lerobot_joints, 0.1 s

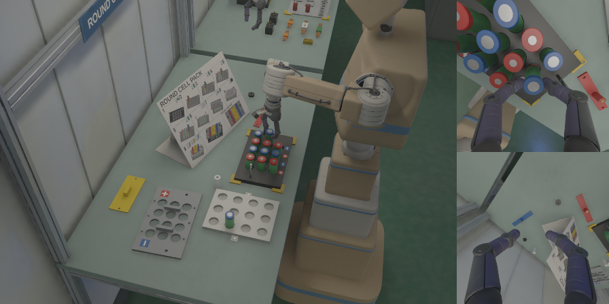R joints 125 29 -129 69 -69 27 -5, 533 -358 333, 24 0 -97, -68 72 -17, 44, tips 0 -30 146, 0 30 147. L joints 90 -8 -116 81 -64 4 -44, 350 32 86, 0 0 -100, 71 -70 0, 26, tips 0 23 145, 0 -20 146. Torso joints 596. Base. Camera 147 1421 1369, 18 -68 -71, -96 -26 0
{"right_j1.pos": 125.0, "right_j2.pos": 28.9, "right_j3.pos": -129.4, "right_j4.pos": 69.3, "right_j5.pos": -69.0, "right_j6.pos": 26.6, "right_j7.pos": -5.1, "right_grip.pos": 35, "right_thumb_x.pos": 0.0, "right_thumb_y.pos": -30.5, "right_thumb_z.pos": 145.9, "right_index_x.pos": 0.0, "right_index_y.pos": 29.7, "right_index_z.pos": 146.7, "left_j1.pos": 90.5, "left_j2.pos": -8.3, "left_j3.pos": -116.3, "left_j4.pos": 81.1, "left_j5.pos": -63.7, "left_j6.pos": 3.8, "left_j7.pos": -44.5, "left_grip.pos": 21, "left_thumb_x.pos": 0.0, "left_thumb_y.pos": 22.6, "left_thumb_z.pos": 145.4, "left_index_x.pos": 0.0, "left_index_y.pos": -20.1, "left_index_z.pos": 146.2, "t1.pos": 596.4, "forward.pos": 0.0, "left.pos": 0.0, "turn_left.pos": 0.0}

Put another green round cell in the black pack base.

{"right_j1.pos": 125.0, "right_j2.pos": 28.9, "right_j3.pos": -129.4, "right_j4.pos": 69.3, "right_j5.pos": -69.0, "right_j6.pos": 26.6, "right_j7.pos": -5.1, "right_grip.pos": 35, "right_thumb_x.pos": 0.0, "right_thumb_y.pos": -30.7, "right_thumb_z.pos": 145.9, "right_index_x.pos": 0.0, "right_index_y.pos": 29.7, "right_index_z.pos": 146.7, "left_j1.pos": 90.2, "left_j2.pos": -8.4, "left_j3.pos": -116.5, "left_j4.pos": 80.7, "left_j5.pos": -63.5, "left_j6.pos": 3.7, "left_j7.pos": -44.7, "left_grip.pos": 9, "left_thumb_x.pos": 0.0, "left_thumb_y.pos": 8.0, "left_thumb_z.pos": 140.4, "left_index_x.pos": 0.0, "left_index_y.pos": 0.3, "left_index_z.pos": 137.9, "t1.pos": 596.4, "forward.pos": 0.0, "left.pos": 0.0, "turn_left.pos": 0.0}
